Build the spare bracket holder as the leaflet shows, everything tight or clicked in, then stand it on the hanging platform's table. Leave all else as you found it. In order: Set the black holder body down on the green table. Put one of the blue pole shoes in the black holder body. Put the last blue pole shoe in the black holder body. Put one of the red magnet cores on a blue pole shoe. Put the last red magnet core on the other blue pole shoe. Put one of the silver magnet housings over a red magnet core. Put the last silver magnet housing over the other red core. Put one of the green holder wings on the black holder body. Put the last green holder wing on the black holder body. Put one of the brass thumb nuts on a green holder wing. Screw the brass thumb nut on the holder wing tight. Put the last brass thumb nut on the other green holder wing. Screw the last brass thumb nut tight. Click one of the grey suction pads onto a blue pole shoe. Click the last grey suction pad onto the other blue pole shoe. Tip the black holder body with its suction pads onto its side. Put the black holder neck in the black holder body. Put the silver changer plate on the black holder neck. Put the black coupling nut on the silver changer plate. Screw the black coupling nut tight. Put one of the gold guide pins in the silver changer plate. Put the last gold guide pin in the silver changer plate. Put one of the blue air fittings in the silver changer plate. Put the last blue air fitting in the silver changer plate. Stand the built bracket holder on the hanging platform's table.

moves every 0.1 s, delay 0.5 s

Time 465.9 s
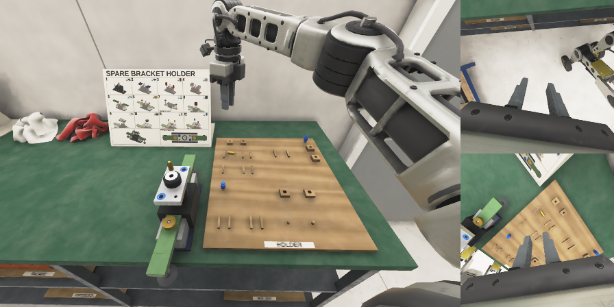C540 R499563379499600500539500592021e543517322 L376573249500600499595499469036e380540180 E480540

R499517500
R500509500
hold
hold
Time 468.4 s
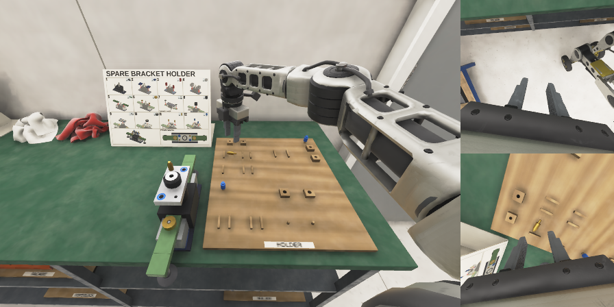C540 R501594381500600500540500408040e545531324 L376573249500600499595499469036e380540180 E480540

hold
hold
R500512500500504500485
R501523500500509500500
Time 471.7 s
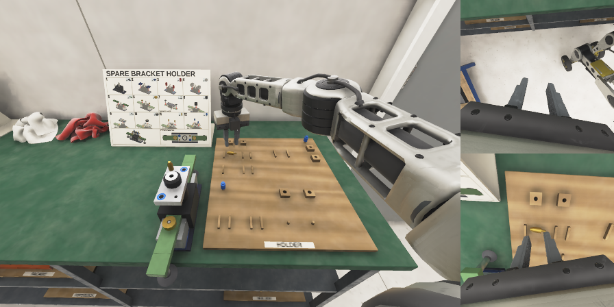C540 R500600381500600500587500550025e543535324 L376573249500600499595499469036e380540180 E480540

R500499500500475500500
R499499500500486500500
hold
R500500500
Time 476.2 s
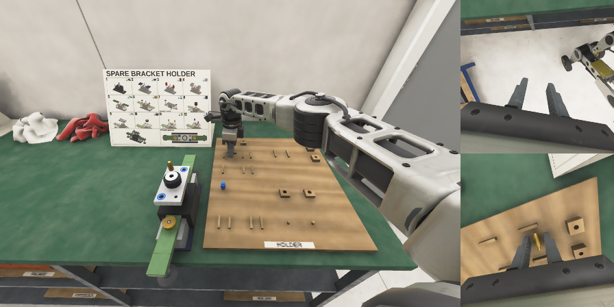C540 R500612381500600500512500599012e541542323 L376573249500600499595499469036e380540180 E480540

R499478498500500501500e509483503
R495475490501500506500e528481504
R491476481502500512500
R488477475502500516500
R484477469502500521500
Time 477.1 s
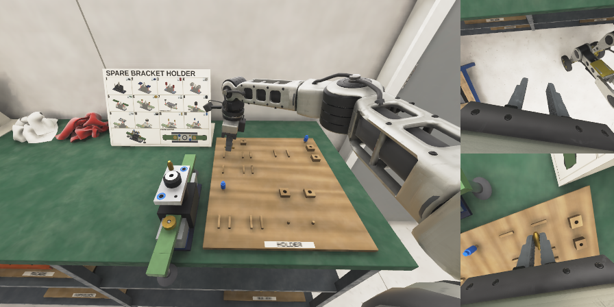C540 R495597372481598503512499599011e558534324 L376573249500600499595499469036e380540181 E480540

R476471449504500533500
R477471451504500532500
R479472453503500531500
R481474456503500528500
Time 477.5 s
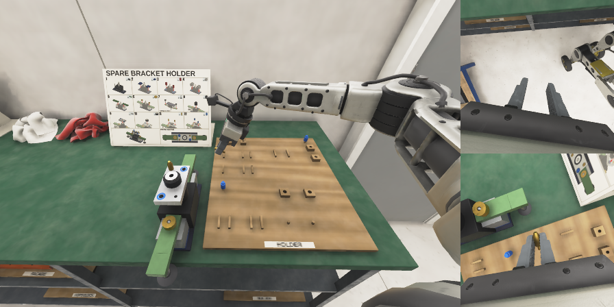C540 R486587352442581509513499599011e581536318 L376573249501600499595499469036e380540181 E480540

R484477461503499524500e509531486
R486480466503499521500e504540485
R488482469502500520500e500546482
R489489471502500519500e496553477
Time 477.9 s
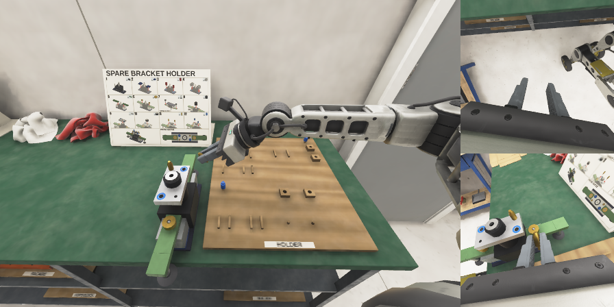C540 R477575331412545513514500599011e595541310 L376573249500600499595499469036e380540181 E480540

R490499473503500517500e492557470
R494509481502500513500e493546470
R498517492e497526479
R500516499e499510491
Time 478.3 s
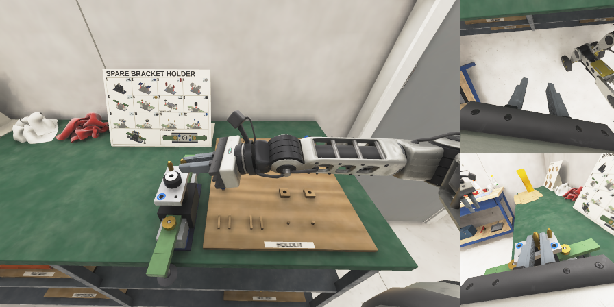C540 R471566316402515513513500599011e597558303 L376573249500600499595499469036e380540180 E480540

R500508500e500503497
hold
hold
R500501500
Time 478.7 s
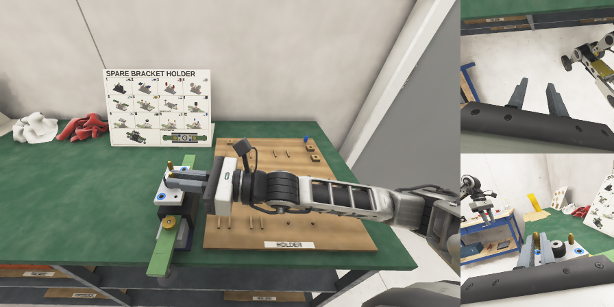C540 R469570309401500513513500599011e595576292 L376573249500600499595499469036e380540181 E480540

R499506499
R499510497
hold
R500502499
hold
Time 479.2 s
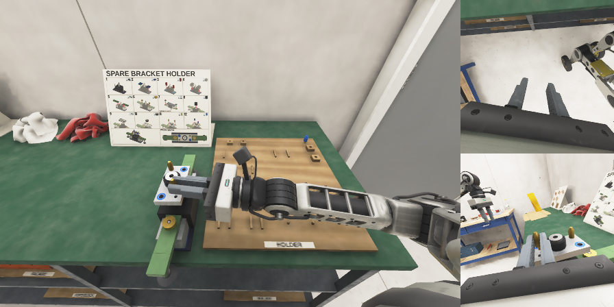C540 R469572309401500513513500599011e595577291 L376573249500600499595499469036e380540180 E480540

hold
hold
R500502501
R500505501
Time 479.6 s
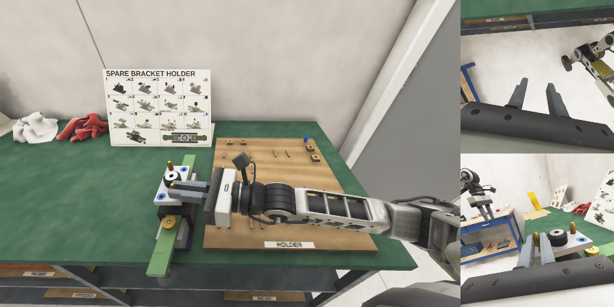C540 R469574308401500513513500599011e594578290 L376573249500600499595499469036e380540180 E480540

R500506500
R500505500
R501506501
R501507501
R501508501
R501510501500501498500
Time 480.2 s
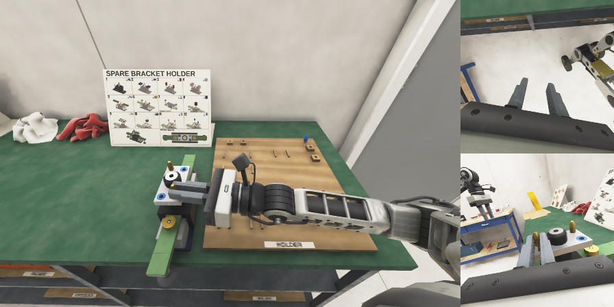C540 R468576308401500513513500599011e594579290 L376573249500600499595499469036e380540181 E480540

hold
hold
hold
hold
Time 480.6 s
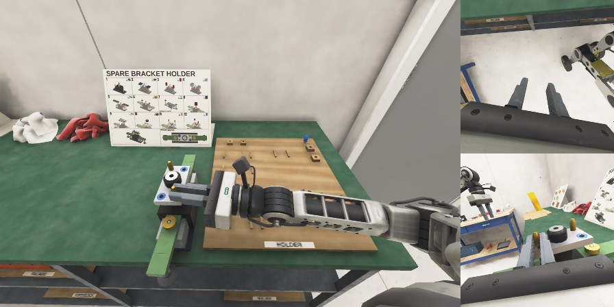C540 R468577308401499513513500599011e594579290 L376573249500600499595499469036e380540181 E480540

R500500500500500500500
hold
hold
hold
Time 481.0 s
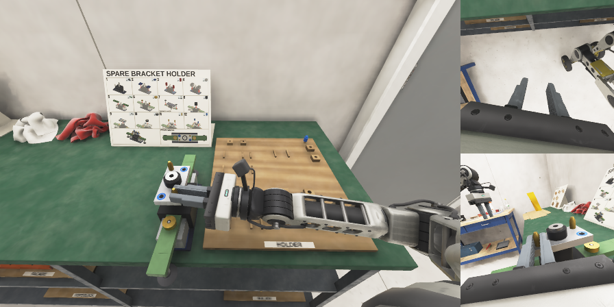C540 R468578308401499513513500599011e594580289 L376573249500600499595499469036e380540181 E480540

R500500500500500500514
R500500500500500500509
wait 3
R500494500499500499500
R501486501499500498500
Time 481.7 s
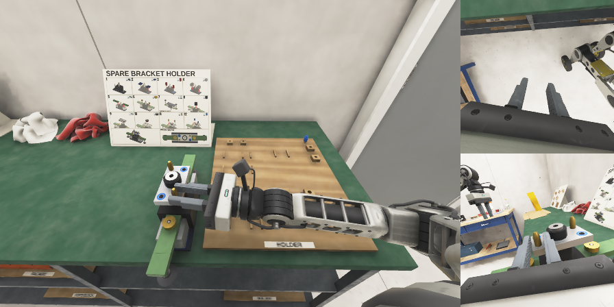C540 R468578308401499513513500599024e594580289 L376573249500600499595499469036e380540180 E480540

R502475503500500497500e500495506
R503468505501500494500e499491510
R507486511502499482500
R513512520504498468500
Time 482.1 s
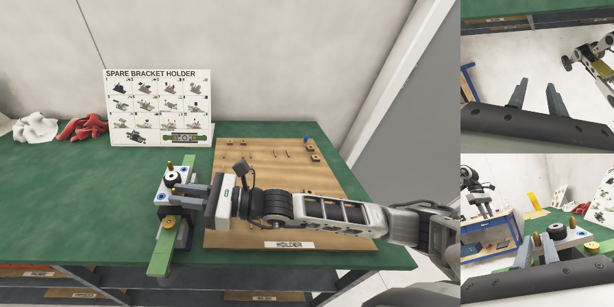C540 R468576308401500513513500599020e594579289 L376573249500600499595499469036e380540180 E480540

R518526525504497460500
R521528526503496459500
R523527526503494459500
R524526525502493459500
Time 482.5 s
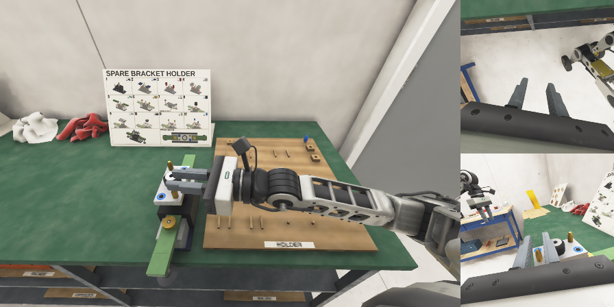C540 R470568311402514513513497599020e595573295 L376573249500600499595499469036e380540181 E480540

R525525524500492459500
R525524524499491459500
R525523524498491460500e455480522
R524523522497491462500e454480518
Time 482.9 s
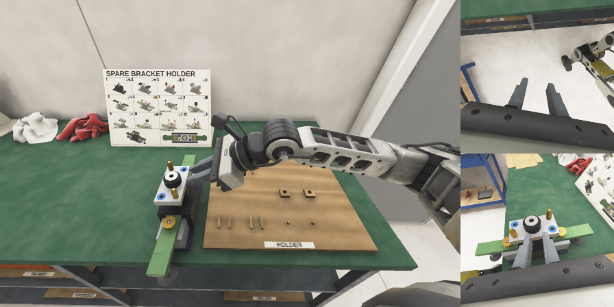C540 R480581324432572509498486599020e590556309 L376573249500600499595499469036e380540181 E480540

R516521515498494475500e468491510
R506519507500498490500e487504502
R502514502
hold
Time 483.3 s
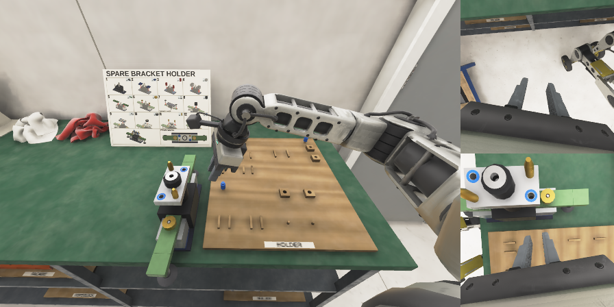C540 R491591335484599501478495597020e573548320 L376573249500600499595499469036e380540180 E480540

hold
R500500500
R500500500500500500508
hold
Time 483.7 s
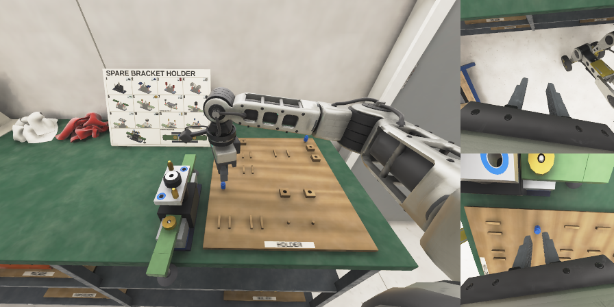C540 R494598337500600500474500596020e564546322 L376573249500600499595499469036e380540180 E480540

hold
hold
R500501500
R500506500
R500512500
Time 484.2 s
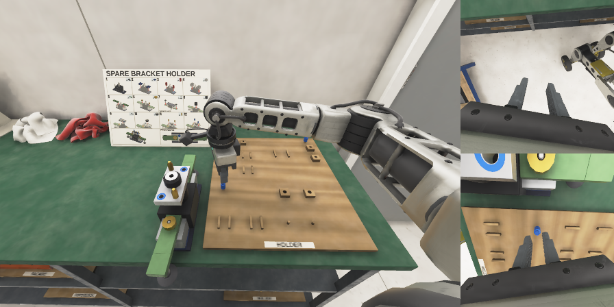C540 R494598337500600500474500596029e564547322 L376573249500600499595499469036e380540180 E480540

R500516500
R500518500
R500517500
R500514500
R500508500
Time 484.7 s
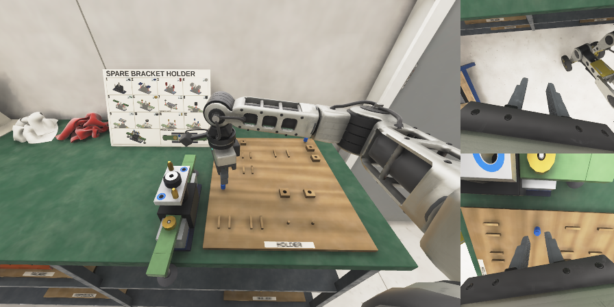C540 R494600337500600500474500596028e564548322 L376573249500600499595499469036e380540180 E480540

R501503500
hold
R500500500
R500500500500500500471
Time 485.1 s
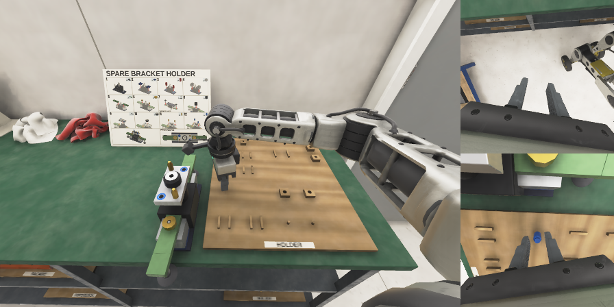C540 R494607337500600500474500596028e564551321 L376573249500600499595499469036e380540180 E480540

hold
hold
hold
R500499500
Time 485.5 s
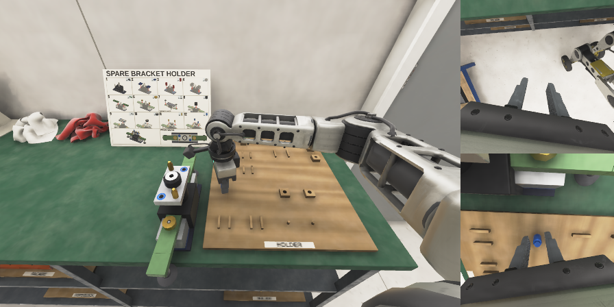C540 R494609337500600500474500596028e564551321 L376573249500600499595499469036e380540180 E480540

R499492500
R499483500
R493472498500498500500
R485463496500495500500
R477458493500493500500
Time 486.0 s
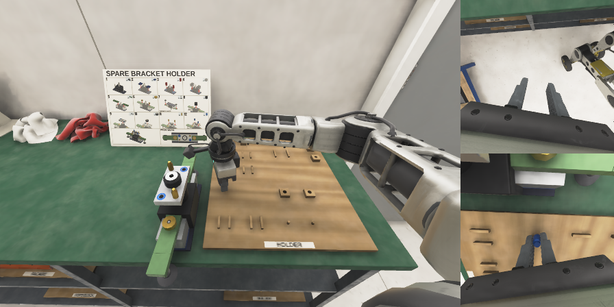C540 R494608337500600500474500596013e564551321 L376573249500600499595499469036e380540180 E480540

R471458491500491500500
R469459490500490500500
R470459490500491500500e468473503
R473465491500492500500e473470501
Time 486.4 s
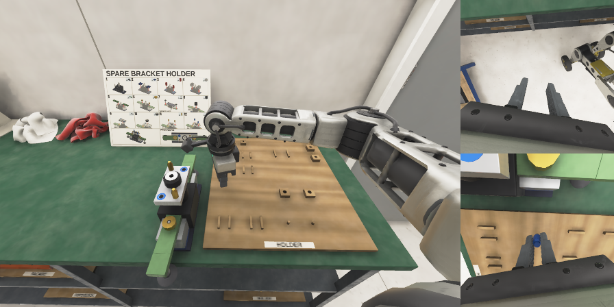C540 R492599337500600500472500596013e562546322 L376573249500600499595499469036e380540180 E480540

R477474492500492500500e476477499 Le500497500
R485491495
R494509498
R499511501
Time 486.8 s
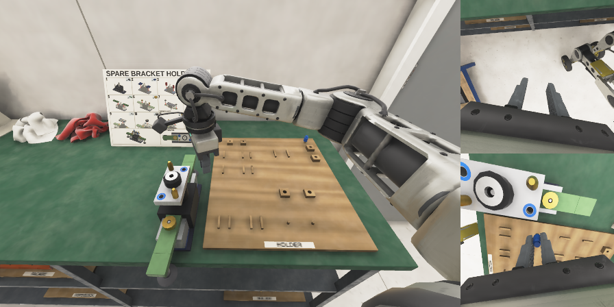C540 R478578332500600500457500590013e549536324 L376573249500600499595499469036e380540181 E480540

hold
hold
R498503499
R496507498
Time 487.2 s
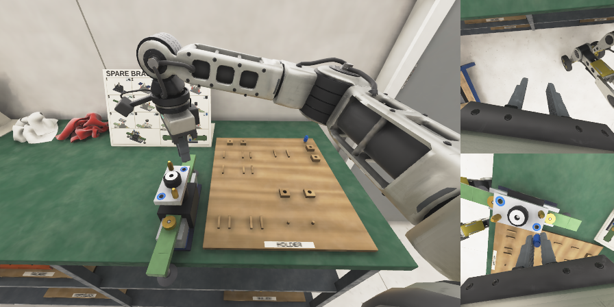C540 R471572330500600500451500587013e542531324 L376573249500600499595499469036e380539181 E480540

R496505498
hold
hold
R500500500
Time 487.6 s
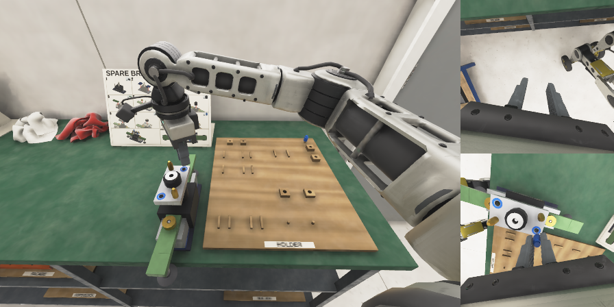C540 R471575330500600500451500587013e542532324 L376573249500600499595499469036e380539180 E480540

hold
R500503500
R501505500
R501505500
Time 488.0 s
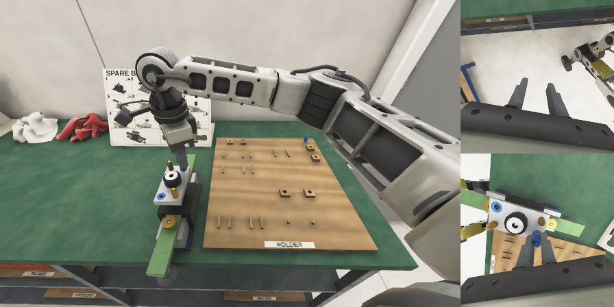C540 R470576329500600500451500587013e541533324 L376573249500600499595499469036e380539180 E480540

R500505500
R500505500
R500505500
R500505500500499500500
R500505500
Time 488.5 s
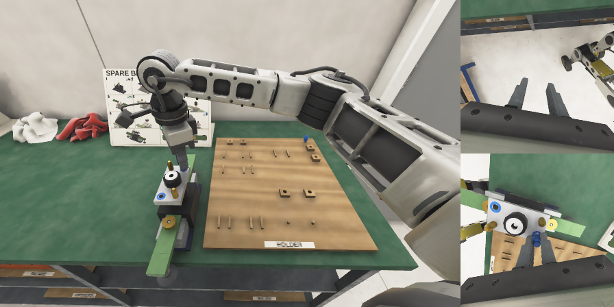C540 R470578329500600500451500587013e541533324 L376573249500600499595499469036e380539180 E480540

hold
hold
R500500500
hold
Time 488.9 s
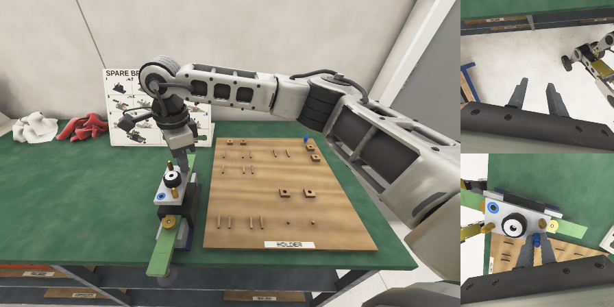C540 R470580329500600500451500587013e541534324 L376573249500600499595499469036e380539181 E480540

hold
hold
R500500500500500500515
R500500500500500500510
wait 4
R500498500
R500493500
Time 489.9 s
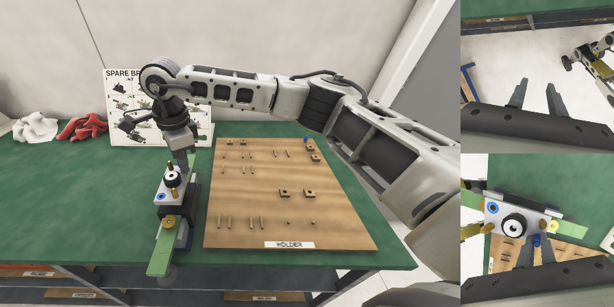C540 R470580329500600500451500587022e541535324 L376573249500600499595499469036e380539180 E480540

R499487500
R499479500
R500476500
R500480500
R500488500e501488499
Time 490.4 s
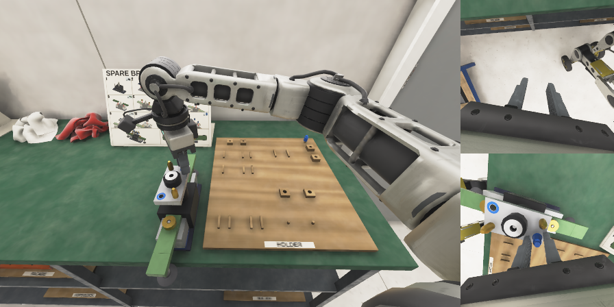C540 R470579329500600500451500587023e541534324 L376573249500600499595499469036e380539180 E480540

R500495500
hold
hold
hold
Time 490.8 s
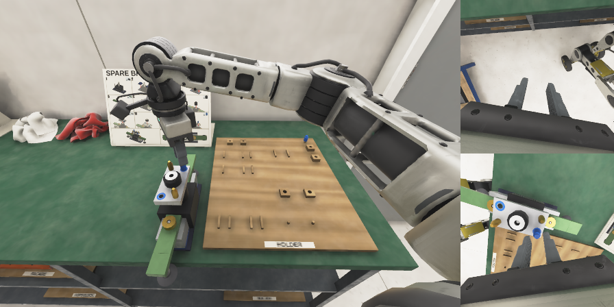C540 R470570329500600500451500587023e540529324 L376573249500600499595499469036e380539180 E480540

R500500500 B500500503
B500500513
B500500529
B500500544
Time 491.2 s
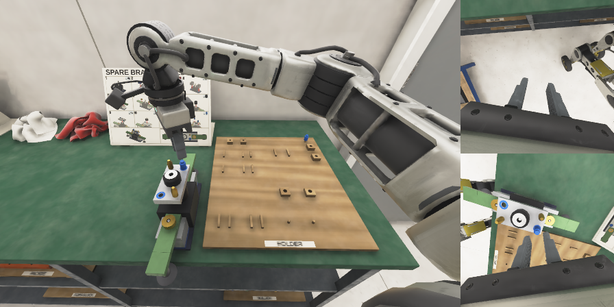C540 R470568329500600500451500587023e541526323 L376572249500600499595499469036e380539181 E480540

R499500499 L499500498 B500500556
R499500500 B500500564
R499500500 B500500566
B500500563
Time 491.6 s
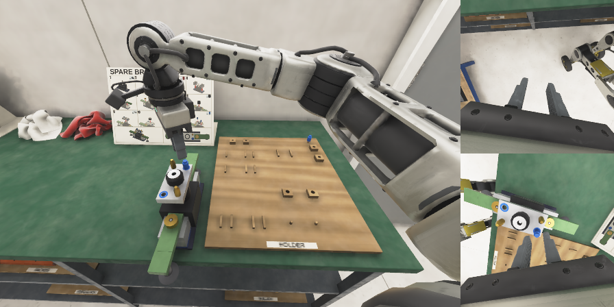C540 R470568329500600500451500587023e541526323 L376572249500600499595499469036e379539181 E480540

B500500556
B500500544
B500500529
L501500501 B500500513
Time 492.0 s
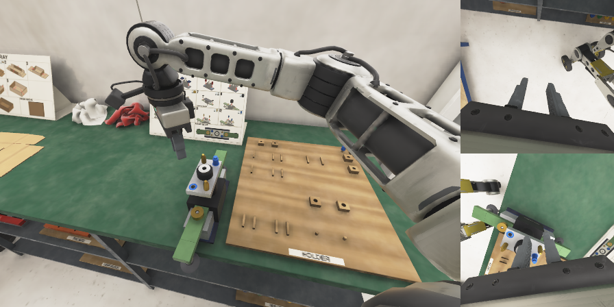C540 R470568329500600500451500587023e543526322 L376572249500600499595499469036e379540183 E480540

R502500501 L501500502
hold
R500500500
hold
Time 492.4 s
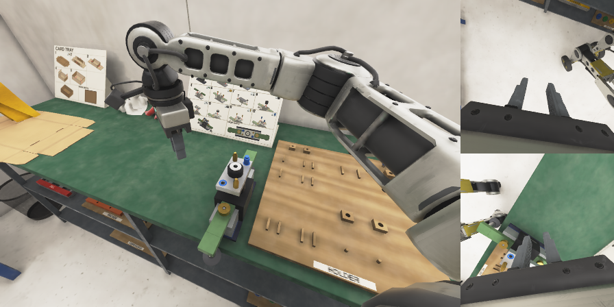C540 R470568329500600500451500587023e541526323 L376572249501600500595499469036e380540181 E480540

hold
hold
R512500502500504500506
R526500505500509500500
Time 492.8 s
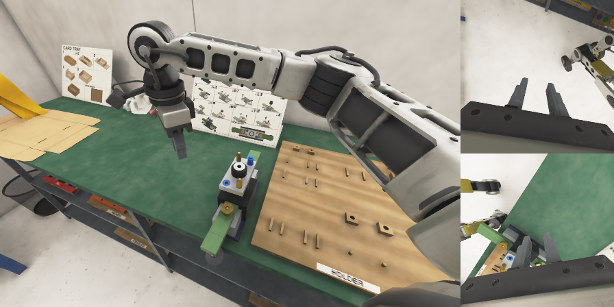C540 R470568329500600500451500587023e541526323 L376572249500600499595499469036e380539181 E480540

R542500508500514500500
R554500509500517500500
R560500510500519500500
R561500511499520500500
R561500511499520500500
